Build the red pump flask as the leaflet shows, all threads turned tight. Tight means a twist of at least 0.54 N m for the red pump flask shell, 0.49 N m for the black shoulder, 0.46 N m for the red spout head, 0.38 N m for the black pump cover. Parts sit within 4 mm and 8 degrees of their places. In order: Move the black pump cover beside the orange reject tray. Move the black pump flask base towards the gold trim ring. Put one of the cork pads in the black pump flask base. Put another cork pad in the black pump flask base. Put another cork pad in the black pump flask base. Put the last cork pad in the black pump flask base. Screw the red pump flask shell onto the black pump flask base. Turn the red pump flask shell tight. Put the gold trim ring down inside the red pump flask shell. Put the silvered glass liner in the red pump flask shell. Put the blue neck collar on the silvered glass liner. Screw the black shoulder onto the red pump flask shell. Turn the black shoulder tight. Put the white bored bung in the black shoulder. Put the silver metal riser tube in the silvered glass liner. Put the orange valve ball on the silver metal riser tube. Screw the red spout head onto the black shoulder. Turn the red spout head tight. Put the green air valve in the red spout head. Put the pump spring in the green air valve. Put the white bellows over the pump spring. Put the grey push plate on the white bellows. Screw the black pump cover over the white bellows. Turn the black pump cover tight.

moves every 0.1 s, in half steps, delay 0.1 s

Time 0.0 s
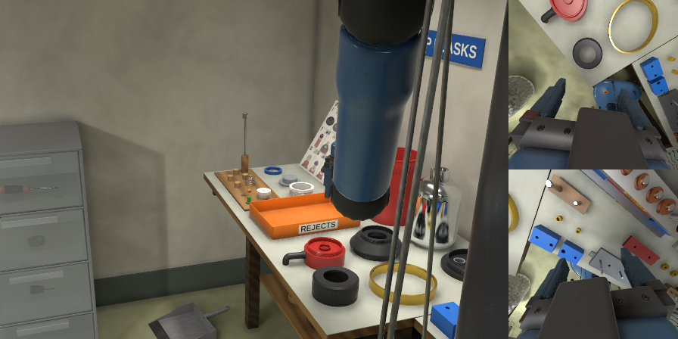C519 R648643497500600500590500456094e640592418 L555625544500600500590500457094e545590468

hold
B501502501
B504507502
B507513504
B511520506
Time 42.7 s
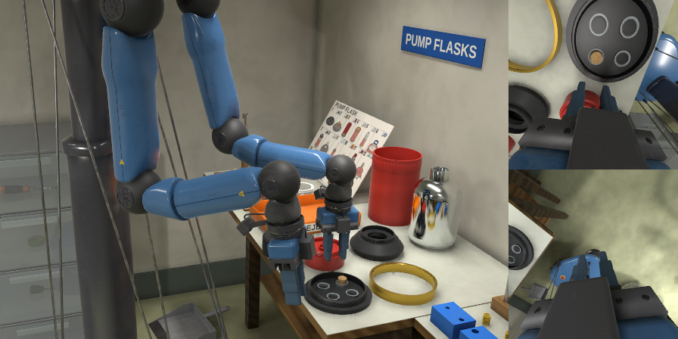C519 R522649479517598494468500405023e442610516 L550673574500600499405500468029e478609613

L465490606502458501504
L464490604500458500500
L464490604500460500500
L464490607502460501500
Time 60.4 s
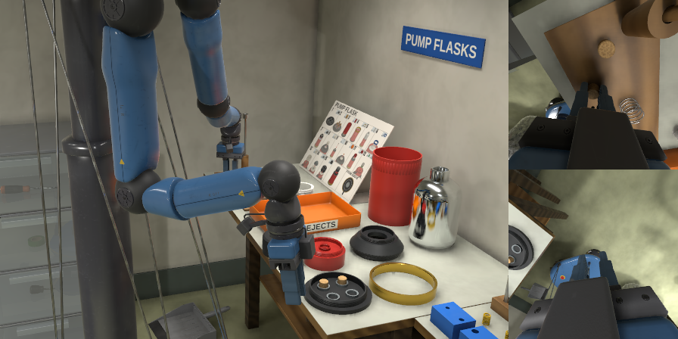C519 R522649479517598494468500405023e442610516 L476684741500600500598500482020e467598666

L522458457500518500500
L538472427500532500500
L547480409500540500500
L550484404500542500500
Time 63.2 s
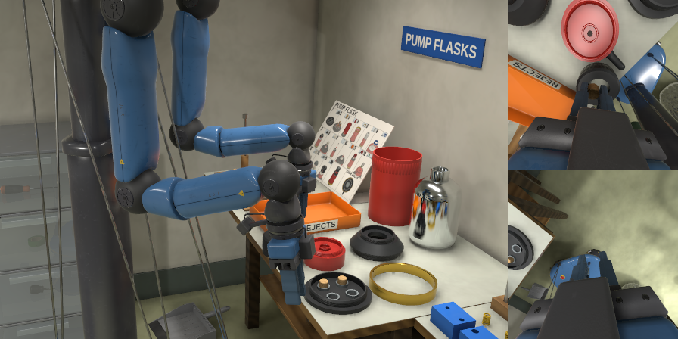C519 R521649479517598494468500405023e442610516 L530663597500600500424500436020e455610623

L524516393500542500500
L527520395497534501500
L533524398497530501500
L535526397498528499500
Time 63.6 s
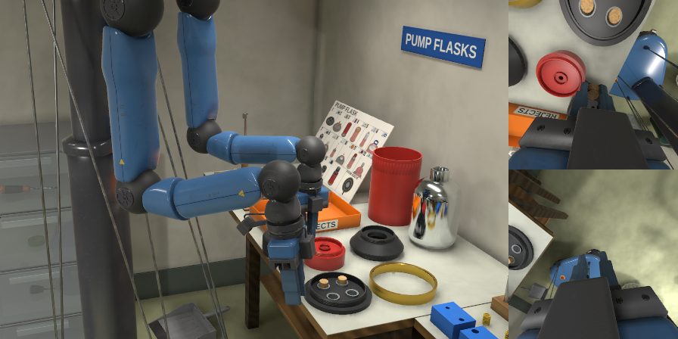C519 R522649479517598494468500405023e442610516 L536668574500600501409500459020e468610617

L536528400498528499500
L536528400498528499500
L536528400498528499500
L536526404500526500500
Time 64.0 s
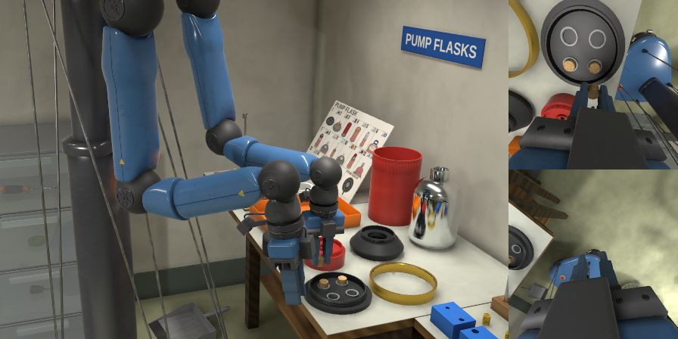C519 R522649479517598494468500405023e442610516 L543674553500600500402500479020e483606604

L528520421500522500500
L521514443498516499500
L512508470498508499500
hold
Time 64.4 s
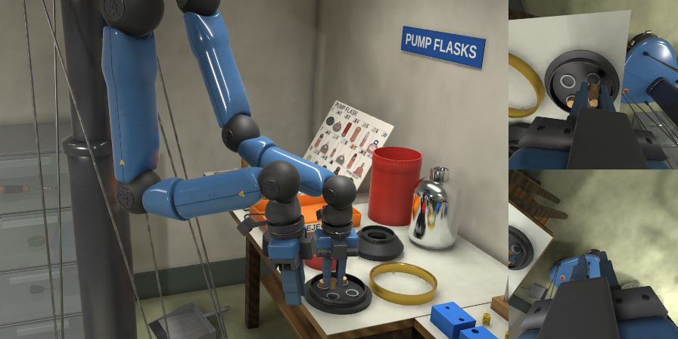C519 R522649478517598494468500405023e442610516 L548678540500600501400500492020e491601593

hold
hold
hold
L501502498
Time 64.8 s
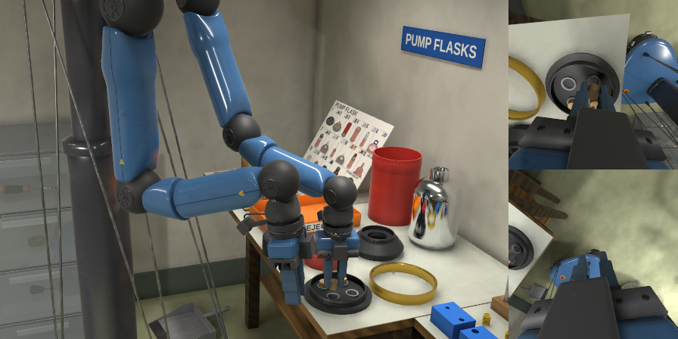C519 R521649479517598494468500405023e442610516 L548678540500600500400500492020e491601593

L501504498
L501506498
L500508500
L500508500
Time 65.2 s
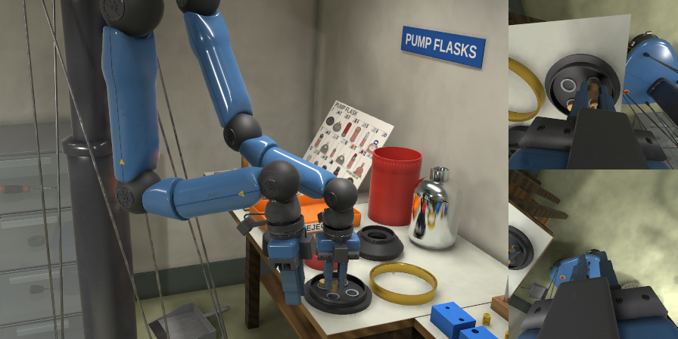C519 R522649479517598494468500405023e442610516 L548679540500600500400500491020e492600593

L500510500
L500510500
L500510500
L499510502
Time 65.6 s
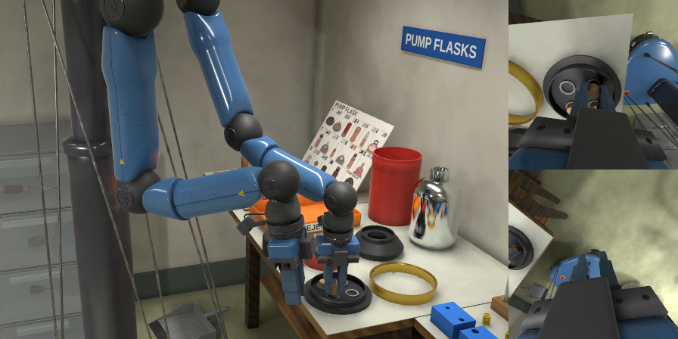C519 R522649479517598494468500405023e442610516 L548681540500600500400500491020e493600592

L497510501
L500510500
L500510500
L500508500
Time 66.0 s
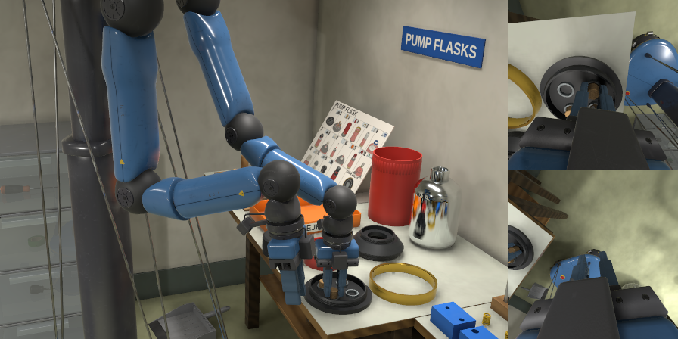C519 R522649479517598494468500405023e442610516 L548684540500600500400500491020e493600592

L500508500
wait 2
L500502500500500500510
L500502500500500500509
hold
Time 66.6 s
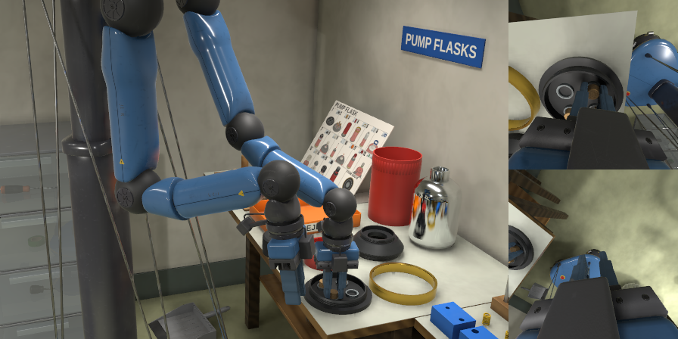C519 R521649479517598494468500405023e442610516 L548685540500600500400500492020e493599591

hold
hold
hold
L500496500
L500476500
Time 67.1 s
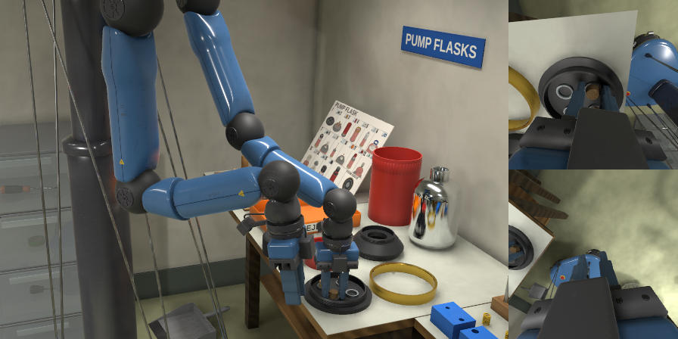C519 R522649479517598494468500405023e442610516 L548685540500600500400500492029e493599591

L499454506
L495452535498488499500
L491464565498476499500
L486476590498466499500
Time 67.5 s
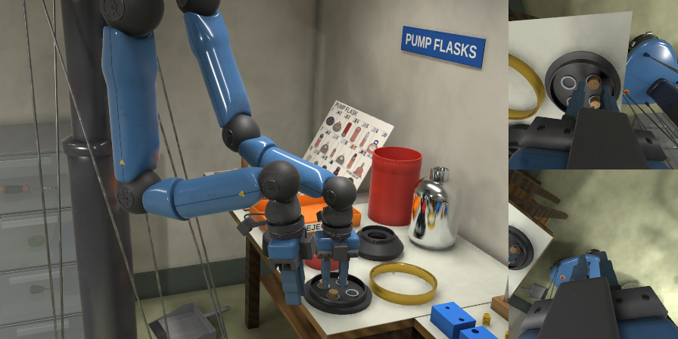C519 R522649478517598494468500405023e442610516 L548676544501600499401501486029e487604599

L485484604497462498500
L484490610497460498500
L484490610499460497503
L485490608499460497500
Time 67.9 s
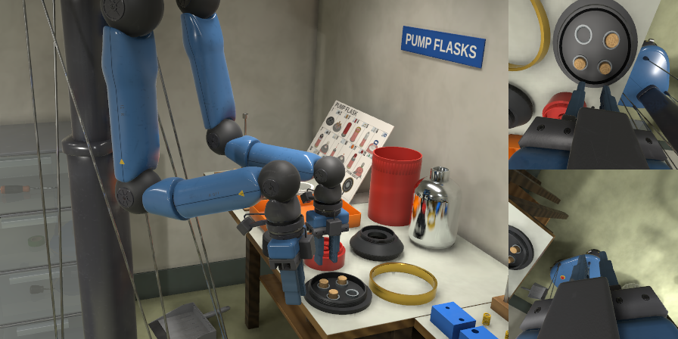C519 R522649479517598494468500405023e442610516 L544673567503600497409501458029e474609613

L485490608499458497500
L487490609499458497500
L487490609499460497500
L485490608498460499500
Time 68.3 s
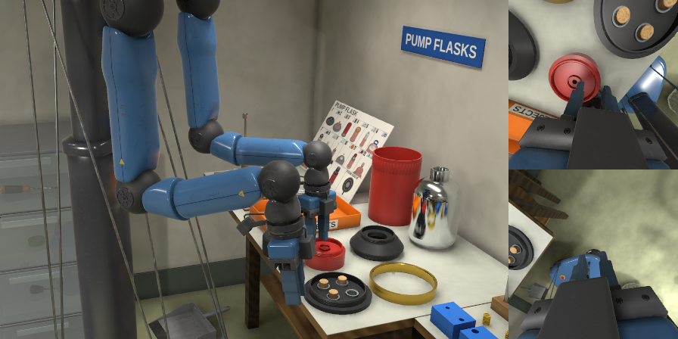C519 R522649479517598494468500405023e442610516 L541670593506600497429502430032e462610621

L485490608497460498500
L487490609499460497500
L485490611499460497503
L485490608499460497500
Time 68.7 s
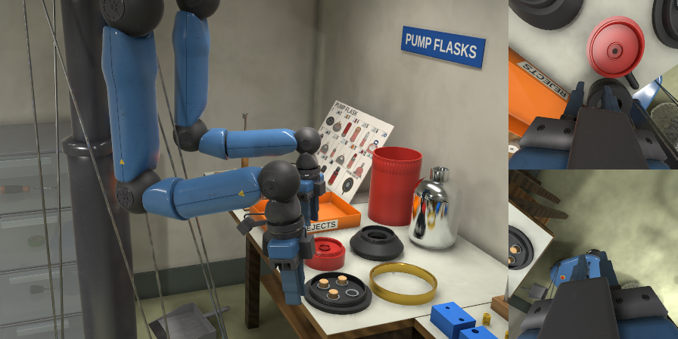C519 R522649479517598494468500405023e442610516 L537668617509600497453501412032e453610621

L487490609499460497500
L485490611499460497500
L484490610499460497500
L482492609499460497500
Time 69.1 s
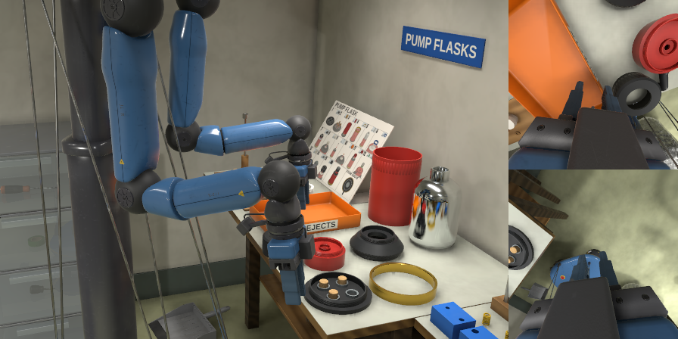C519 R522649479517598494468500405023e442610516 L534666638511599498478500402035e451610618

L479492609499460497500
L472496610501460498500
L466500608504462498503
L461504605504464498500
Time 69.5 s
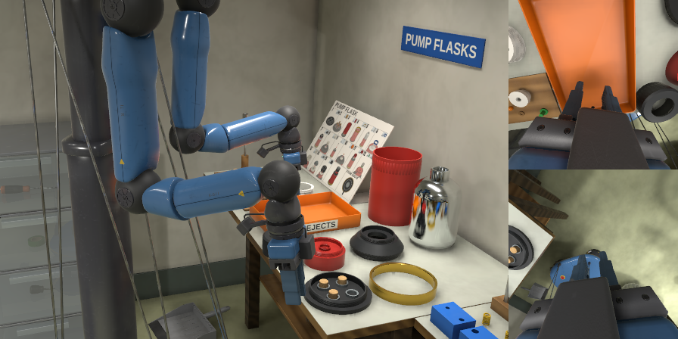C519 R522649479517598494468500405023e442610516 L529664661514599501508500400035e455610616

L456506602504466498500
L453508603504466498500
L450508603504464498500
L450508603504464498500
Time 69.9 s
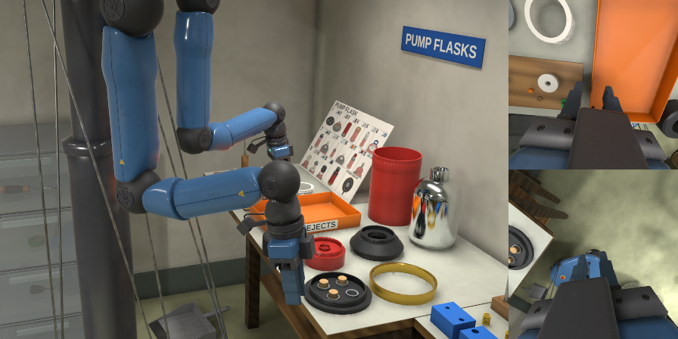C519 R522649479517598494468500405023e442610516 L519666683515599506533501406038e460610618

L453508603504466498500
L451508602504466498500
L450508603504464498503
L450508603504464498500
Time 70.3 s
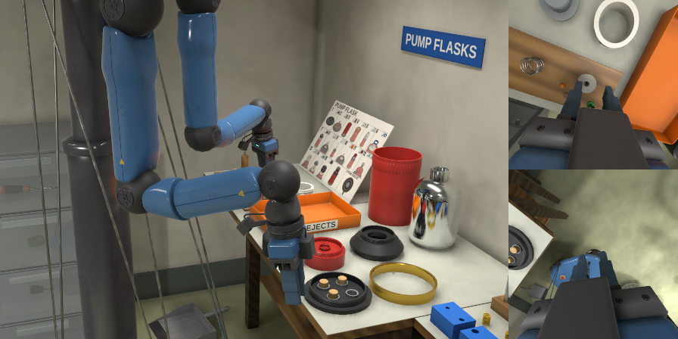C519 R522649479517598494468500405023e442610516 L508667705515598512557501418038e465610627

L450506603504466498500
L451506602503466499500
L451506602503464499500
L449506602504464498500
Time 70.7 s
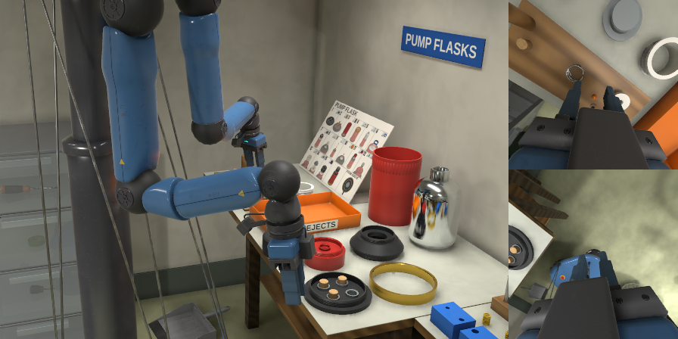C519 R522649479517598494468500405023e442610516 L496669730513598518579501438041e468608642

L450508601504466498500
L451506599504466498503
L453506595504466498500
L461504579503472499500
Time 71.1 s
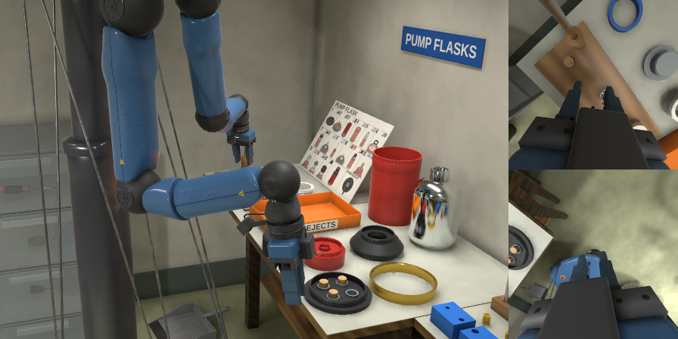C519 R522649479517598494468500405023e442610516 L486671749510597522591500458041e468602659

L471502558501480498500
L486500531501490498500
hold
L500498500502500501500
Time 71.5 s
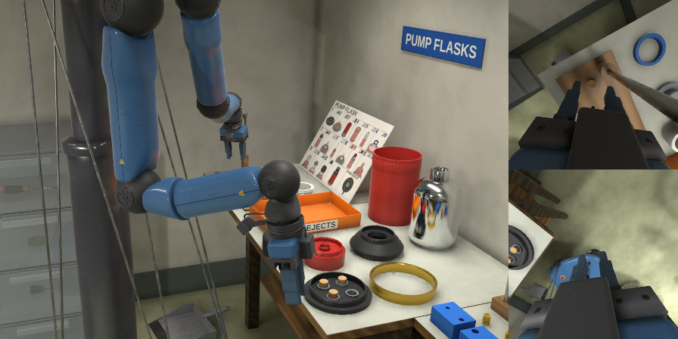C519 R522649479517598494468500405023e442610516 L481672759508597524595499469044e467598667

hold
hold
hold
L499518502
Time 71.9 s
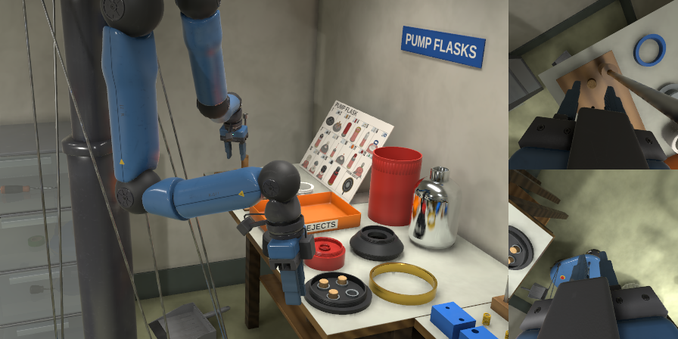C519 R522649479517598494468500405023e442610516 L481671759508597525595500469044e467598667

L500536500
L500544500
L500544500
L500538500
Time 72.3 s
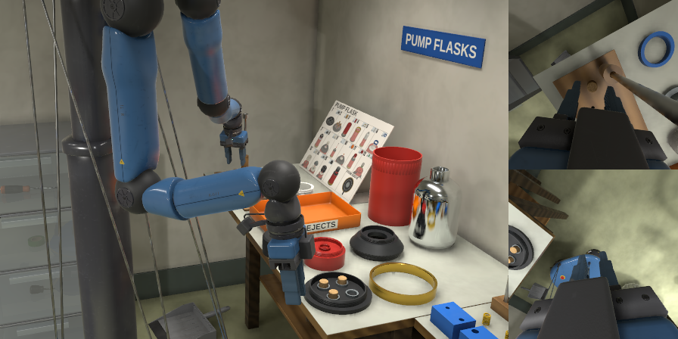C519 R522649479517598494468500405023e442610516 L481679759508597524595500469044e468596670

L498530499
L500518500
hold
hold
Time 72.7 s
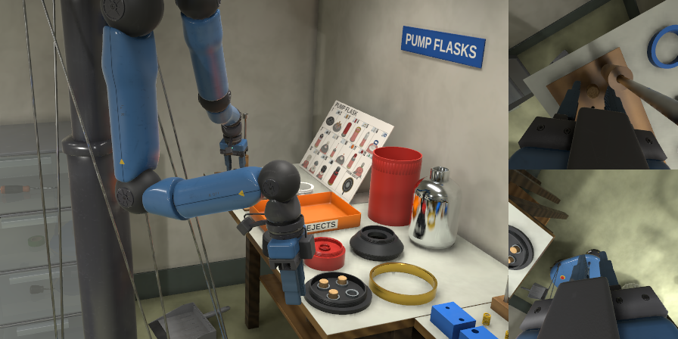C519 R522649479517598494468500405023e442610516 L481685759508597525595500469044e468594673

L499500497500500500471
hold
hold
hold
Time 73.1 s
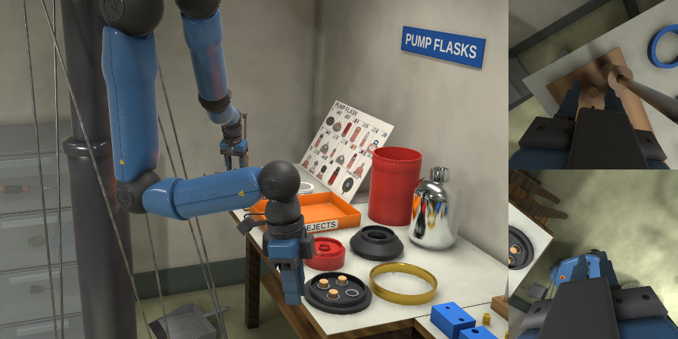C519 R522649479517598494468500405023e442610516 L481685759508597525595500469042e468594672

L500498500
hold
hold
L500500500500500500494
hold
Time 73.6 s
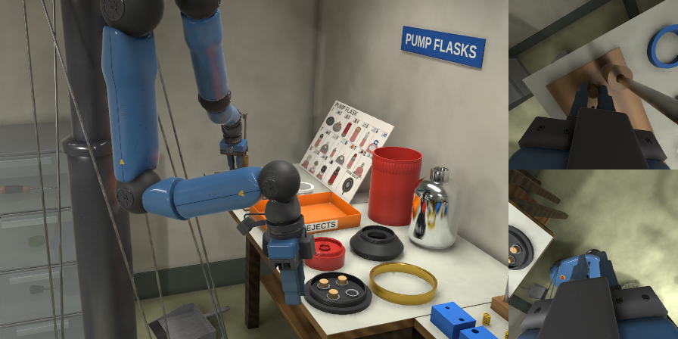C519 R522649479517598494468500405023e442610516 L481685759508597525595500469020e468594672

hold
L502476497
L507452488500502500500
L524452458500510500500
L542464427500520500500
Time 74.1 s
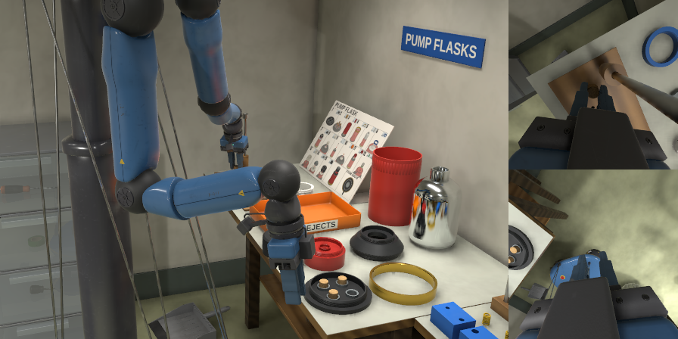C519 R521649479517598494468500405023e442610516 L483677755509597524594500466020e468599664

L553472410500524500500
L555472407500524500500
L553474406498524499500
L554474404498526499500
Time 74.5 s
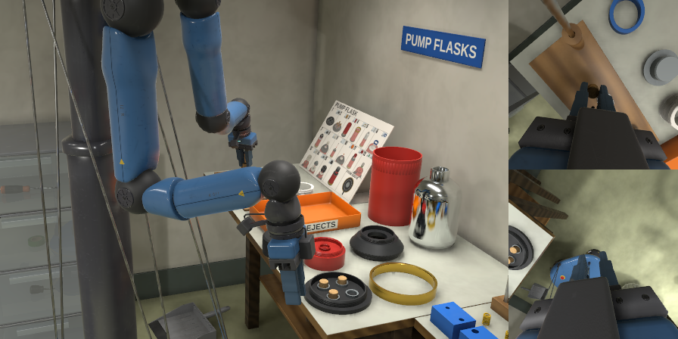C519 R522649479517598494468500405023e442610516 L493672738512597523588501452020e468607645

L556474405498526499500
L556474405500526500500
L554472404500526500500
L554472404498524499500
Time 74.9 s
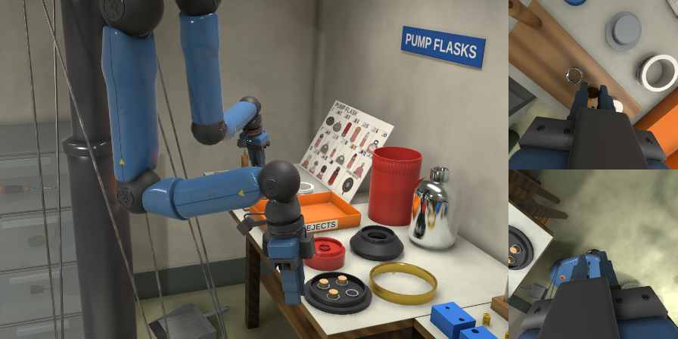C519 R522649479517598494468500405023e442610516 L507665715516597520576501435020e465610630

L556474405498524499500
L556474405498526499500
L554474404498526499500
L554472404498524499500
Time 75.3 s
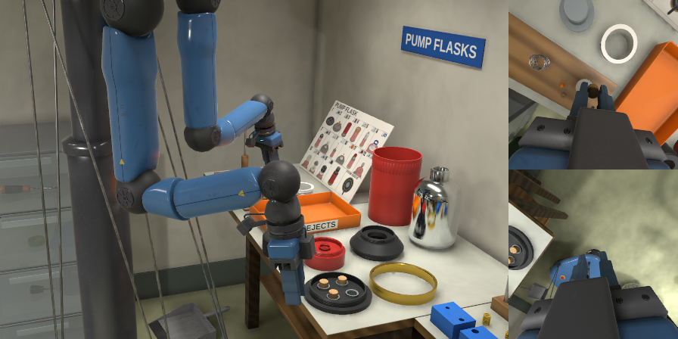C519 R522649479517598494468500405023e442610516 L517660697520597517564500424020e461610620

L554472404500524500500
L554474404500526500500
L554474404498526499500
L554474404498526499500
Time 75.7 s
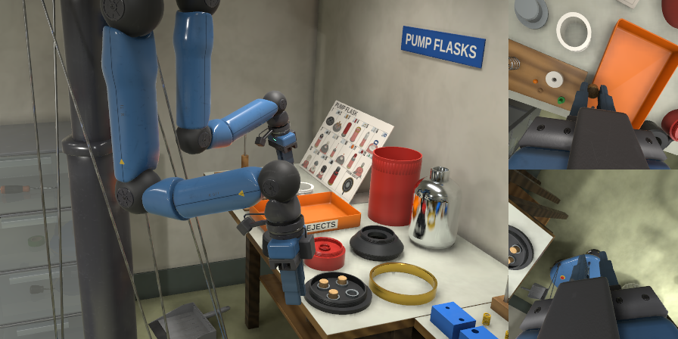C519 R522649479517598494468500405023e442610516 L529654676522597514549501413020e456610616

L548478400498528499500
L539484395498530499500
L530494391498532499500
L522504389498534499500
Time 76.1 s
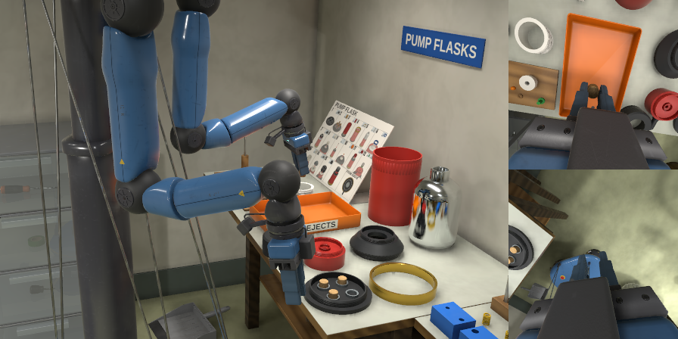C519 R522649479517598494468500405023e442610516 L539650652525597508527501404020e452610617

L519516389498532499500
L521524391498530499500
L522528392497528501500
L522530392497528501500
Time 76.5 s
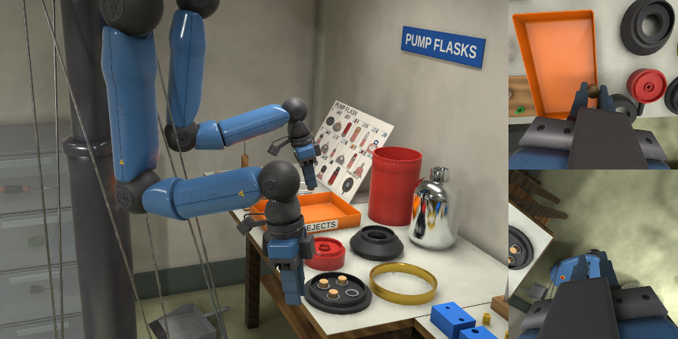C519 R521649479517598494468500405023e442610516 L543653631526597503508501400020e450610620

L522530392498528499500
L522530392498528499500
L522530392498528499500
L522528392500528500500
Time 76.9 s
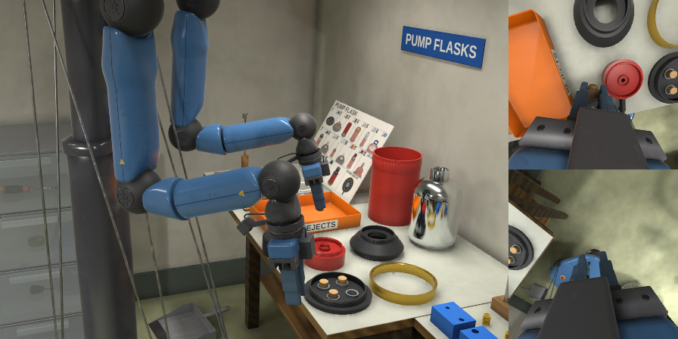C519 R522649479517598494468500405023e442610516 L548660608526597497487500401020e455610622

L522528392499528502500
L522528392497528501500
L522528392498528499500
L521530391498530499500
